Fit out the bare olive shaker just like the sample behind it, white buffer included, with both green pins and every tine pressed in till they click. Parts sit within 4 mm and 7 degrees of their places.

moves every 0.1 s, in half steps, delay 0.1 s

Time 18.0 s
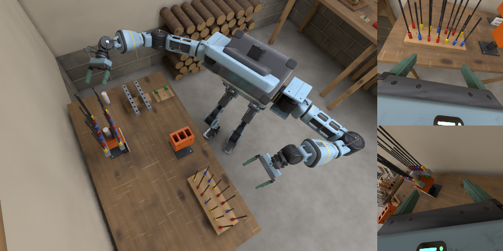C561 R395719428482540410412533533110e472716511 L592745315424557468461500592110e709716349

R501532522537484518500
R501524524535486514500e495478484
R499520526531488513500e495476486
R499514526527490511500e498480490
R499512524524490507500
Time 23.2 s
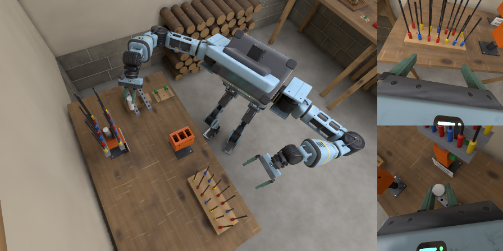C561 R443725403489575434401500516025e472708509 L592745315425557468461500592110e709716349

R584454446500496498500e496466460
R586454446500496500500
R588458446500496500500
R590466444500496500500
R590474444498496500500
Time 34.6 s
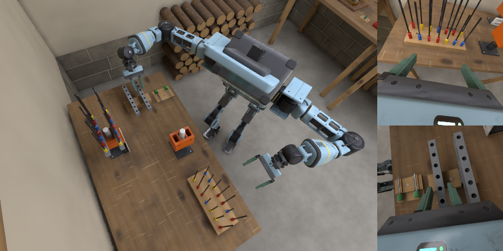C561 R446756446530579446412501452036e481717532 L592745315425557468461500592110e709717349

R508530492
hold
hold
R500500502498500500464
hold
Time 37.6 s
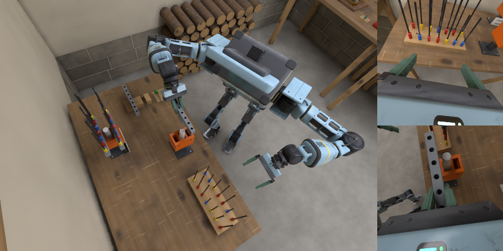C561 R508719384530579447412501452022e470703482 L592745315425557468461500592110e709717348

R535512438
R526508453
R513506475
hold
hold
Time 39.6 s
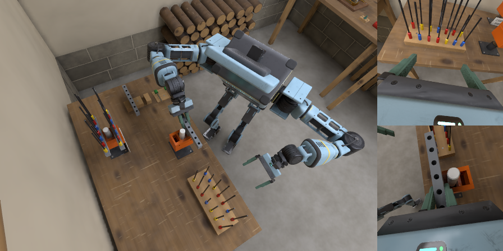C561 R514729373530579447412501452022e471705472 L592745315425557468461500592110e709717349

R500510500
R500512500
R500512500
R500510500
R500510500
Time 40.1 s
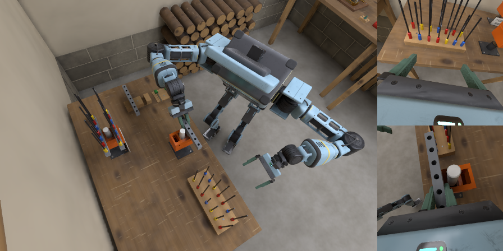C561 R514732373530579447412501452022e471706472 L592745315425557468461500592110e709717349

R500510500
R500510500
R500512500
R500510500
R500508500
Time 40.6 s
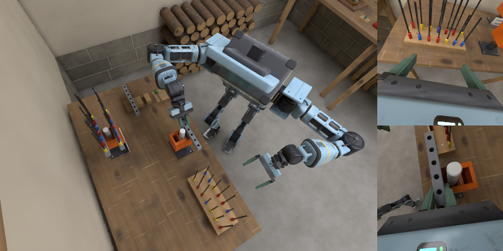C561 R514734373530579446412500452022e471708473 L592745315424557468461500592110e709717349

hold
hold
R500500500500500500500
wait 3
R500500500500500500514
hold
hold
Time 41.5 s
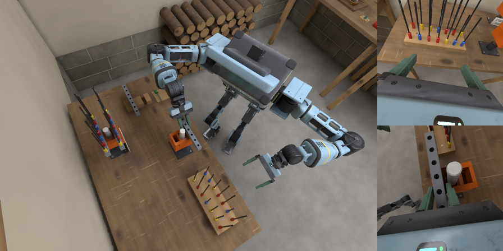C561 R514734373530579446412500452036e471708473 L592745315425557468461500592110e709717349

hold
hold
R494486508502500500500
R489470519
R481454527
R471450533500500502504
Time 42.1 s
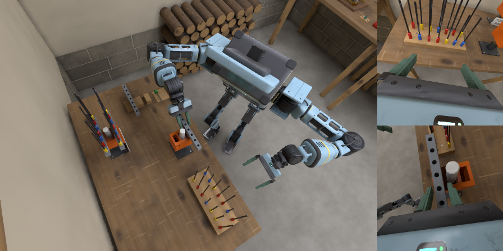C561 R513730376530579447412501452036e471707474 L592745315424557468461500592110e709717349

R450458544
R430470553500500500504
R417478560
R415484562502500500500e501502562
R415494562e501506564
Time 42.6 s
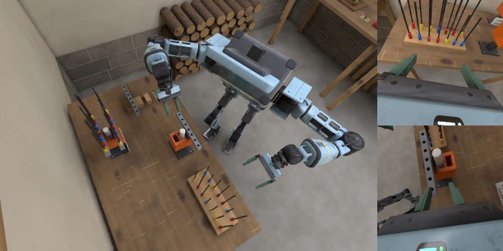C561 R496720389530579446412500452043e470706487 L592745315424557468461500592110e709717349

R415504560500500500503e505512560
R415520560e505518558
R419534560e506520554
R421538558
R423542558
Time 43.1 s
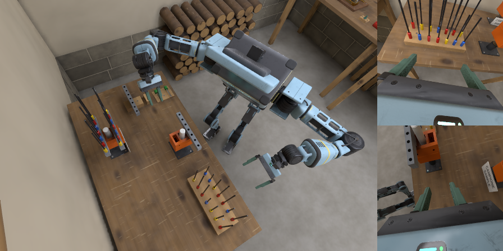C561 R472726407530579446412500452046e471711506 L592745315424557468461500592110e709717349

R423546558502502502500
R421546558
R423546558502500500500
R423546558
R422546556
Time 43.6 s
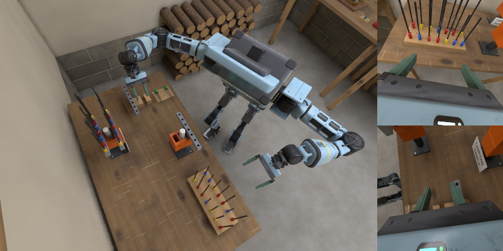C561 R451738423530579446412501452046e473715515 L592745315424557468461500592110e709717349

R423546558
R424544555e502502506
R428542553
R442532543
R459526530
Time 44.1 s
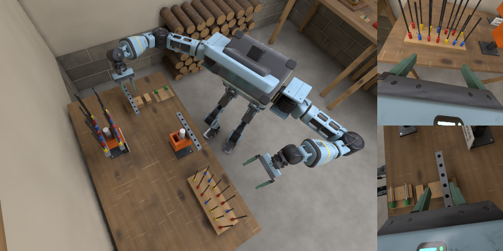C561 R432749437530579446412500452046e474717515 L592745315425557468461500592110e709717349

R479512515
hold
R500500500
hold
R500504500500500500495
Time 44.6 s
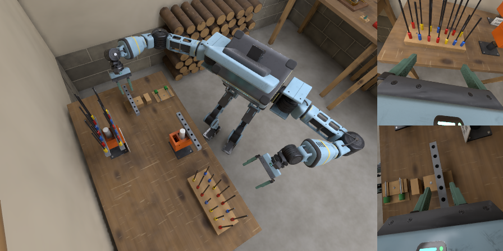C561 R429750439529579446412500452046e473717515 L592745315425557468461500592110e709717349

R504522494500500498500
R507542488500500498495
R507550484
R507548486
R506530492
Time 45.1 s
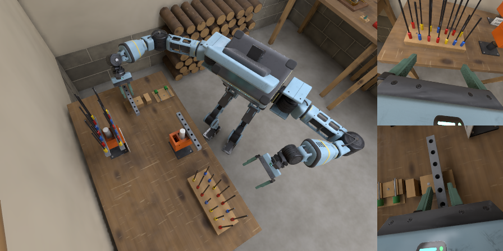C561 R430759436530579446412501452036e473719514 L592745315425557468461500592110e709717349

R502512498
hold
R500500500500500498464
hold
hold
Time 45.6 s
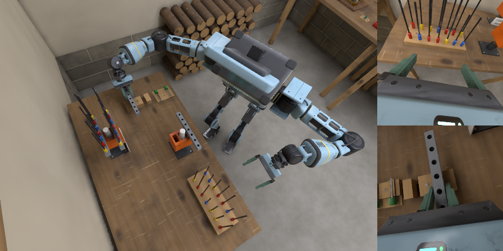C561 R431761436531578446412502452022e473721514 L592745315424557468461500592110e709717349

hold
R502496500500500500500
R500478500
R500456500
R502438500
R504430496
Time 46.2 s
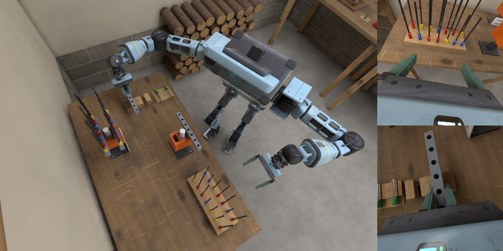C561 R431756436530579446412501453022e473719514 L592745315425557468461500592110e709717349

R519434479
R538446460
R557454443e500486496
R567460435498500500500e498484492
R571462429
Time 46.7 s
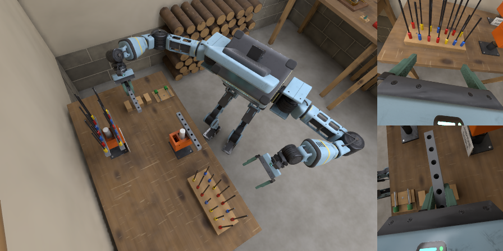C561 R440740426530579446412501452022e472715512 L592745315425557468461500592110e709716349

R573464429
R573464429
R573464429
R573464429498500502500
R573464429e492480452
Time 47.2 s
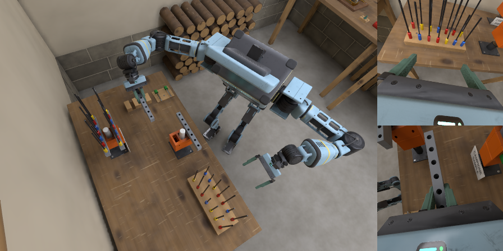C561 R458732409531579446412502452022e471713505 L592745315425557468461500592110e709717349

R573464431e494474446
R573464431
R573464429
R573466429
R569476429
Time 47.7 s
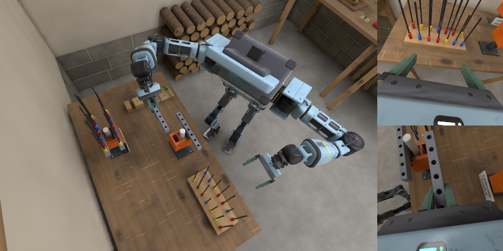C561 R477723390530579446412501452022e469708490 L592745315425557468461500592110e709717348

R565488429
R561498431e509486438
R555504433e511488439
R546508444e512490449
R534510458
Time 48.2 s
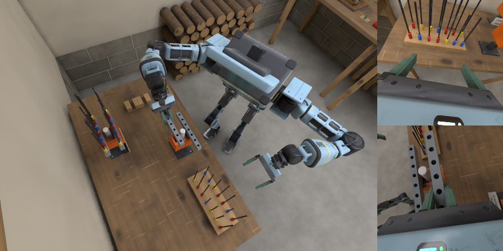C561 R494720371529579446412500452022e471704472 L592745315425557468461500592110e709717349

R519502477
hold
R500500500
hold
hold
R500504500
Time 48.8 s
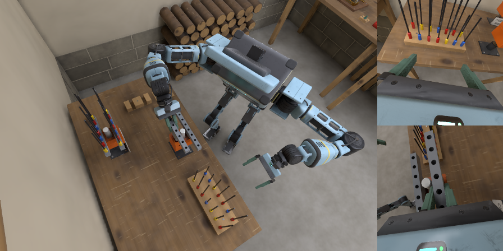C561 R499721365529579446412500452022e473703467 L592745315425557468461500592110e709717349

R500508498
R500510498502500500500
R500510498
R500510500
R500510500
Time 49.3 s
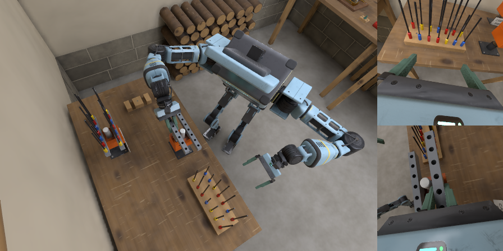C561 R499724365529580447412501452022e473704466 L592745315425557468461500592110e709717349

R500510500
R502512500
R502514500
R500510500
R500510500
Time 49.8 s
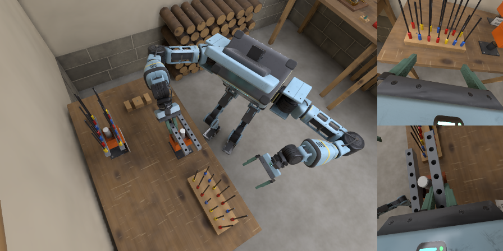C561 R499727365529580447412501452022e472705467 L592745315425557468461500592110e709717349

R500510500
R500510500
R500510500
R500512500
R500512500
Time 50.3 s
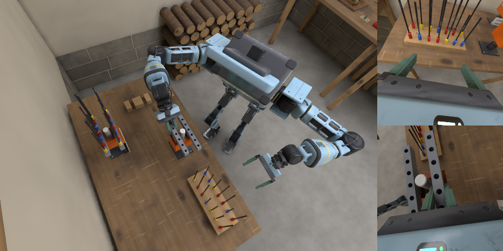C561 R499730365529580447412501452022e472707467 L592745315425557468461500592110e709717349

R502512500
R502510500
R500510500
R500510500
R500512500
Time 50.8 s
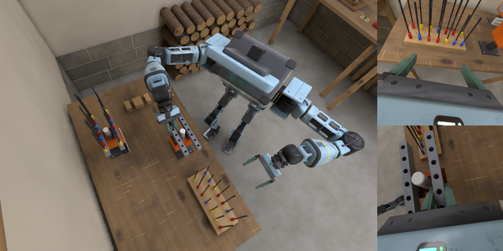C561 R499733365529580447412501452022e472708468 L592745315425557468461500592110e709717349

R500512500
hold
hold
R500500500500500500500
hold
hold
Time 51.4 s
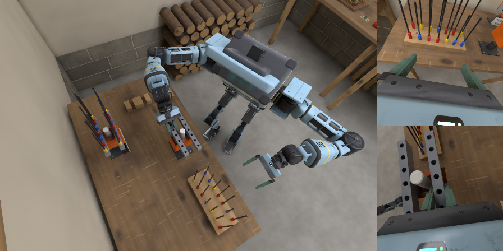C561 R499734365530579446412500452022e472709468 L592745315425557468461500592110e709717349

hold
R500500498500500500514
hold
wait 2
R498498502
R494484510502500500500
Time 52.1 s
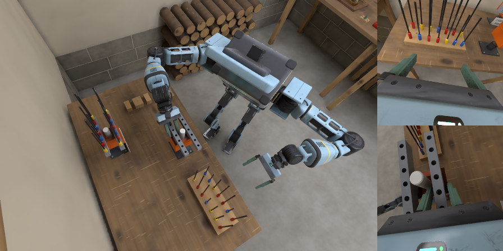C561 R499734365529579446412500452036e472709468 L592745315425557468461500592110e709717349

R489468521
R485454533
R484450547496500500504
R485456569492500496500
R484466591490500494503
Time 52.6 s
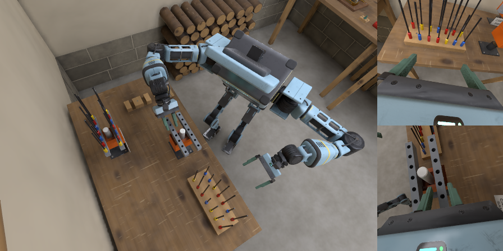C561 R496724373530578445412500452040e470706478 L592745314424557468461500592110e709717349

R483476603488500493500
R485486607488498493500
R485502607488498493500e514518624
R485520603490500492500
R486540599490500492500
